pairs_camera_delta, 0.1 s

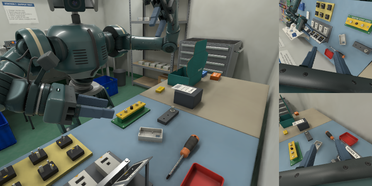R -83 36 365, 85 19 49, 41 32 -85, 52. L 60 -238 559, -33 91 -23, 47 37 80, 46. Base. Camera 413, -1 -90 -43

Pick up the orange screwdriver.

R: position x=+35 y=+16 z=+14 rotation rx=-5.2 ry=-3.3 rz=+3.9 | L: position x=+0 y=+0 z=+0 rotation rx=+0.0 ry=+0.0 rz=+0.1 | base forward=+0 left=+0 turn_left=+0.0
